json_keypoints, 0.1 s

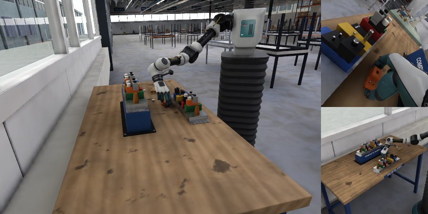R 541 -459 896, 4 3 -100, 77 64 5, 56, tips 15 9 124, 24 80 125, 6 80 125, -10 40 66, -21 39 60. Base. Camera 1619 -142 1327, -88 -29 -37, -29 96 -4
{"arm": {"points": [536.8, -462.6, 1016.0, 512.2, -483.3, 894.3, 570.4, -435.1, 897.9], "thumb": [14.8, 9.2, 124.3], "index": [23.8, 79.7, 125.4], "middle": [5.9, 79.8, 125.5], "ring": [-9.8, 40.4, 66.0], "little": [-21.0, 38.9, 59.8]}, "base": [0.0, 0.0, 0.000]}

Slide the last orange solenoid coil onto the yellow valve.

{"arm": {"points": [536.5, -462.0, 1013.9, 518.0, -477.2, 892.5, 564.6, -438.6, 895.7], "thumb": [15.3, 13.6, 124.3], "index": [23.7, 77.0, 125.4], "middle": [6.0, 77.4, 125.0], "ring": [-9.9, 40.4, 66.1], "little": [-21.6, 38.7, 59.8]}}
